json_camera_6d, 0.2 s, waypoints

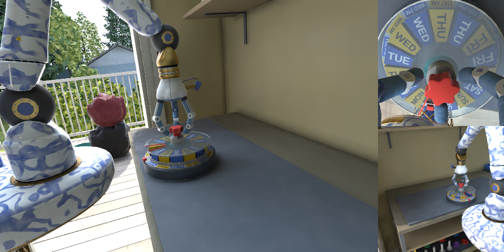R -39 7 663, 10 96 28, 1 28 -96, 48, tips 0 -32 147, 28 16 146, -27 16 146. Base. Camera 318, -10 -95 -29
{"arm": {"position": [-0.039, 0.007, 0.663], "rotation": [0.995, -0.100, -0.014, 0.015, 0.277, -0.961], "gripper": 0.048, "thumb": [0.000, -0.032, 0.147], "index": [0.028, 0.016, 0.146], "middle": [-0.027, 0.016, 0.146]}, "base": [0.000, 0.000, 0.000]}

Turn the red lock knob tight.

{"arm": {"position": [-0.039, 0.007, 0.664], "rotation": [0.875, -0.222, 0.430, 0.472, 0.199, -0.859], "gripper": 0.049, "thumb": [0.000, -0.033, 0.147], "index": [0.028, 0.016, 0.146], "middle": [-0.028, 0.016, 0.146]}, "base": [0.000, 0.000, 0.000]}
